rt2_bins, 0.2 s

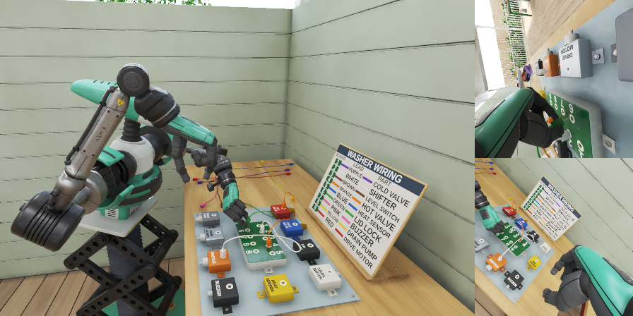R 428 -390 379, -1 0 -100, 85 53 -1, 16, tips 15 25 124, 15 68 126, 7 43 74, -10 40 66, -21 39 60. L 493 -59 76, 73 -10 -68, 24 96 12, 3, tips 17 -34 124, 16 -59 125, 6 -45 65, -10 -42 59, -21 -40 53. Base. Camera 593 -904 594, -14 94 -32, 99 15 0

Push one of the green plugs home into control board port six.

0 128 128 128 128 128 128 213 128 128 128 128 128 128 128 128 128 128 128 128 128 128 128 127 128 131 128 128 128 254 128 128 128 128 128 128 128 128 128 128 128 128 128 128 128 128 128 128
